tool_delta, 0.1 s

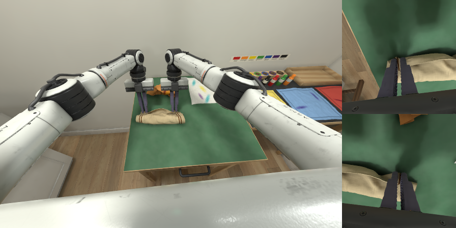R 18 494 389, 2 94 -34, 100 0 7, 7. L -144 493 380, 3 94 -34, 100 -1 7, 8. Base. Head -6 54. Camera 1324, 0 81 58, 100 0 0

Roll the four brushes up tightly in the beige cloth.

R500500500500500500509 L500500500500500500515 B500500500 E499500
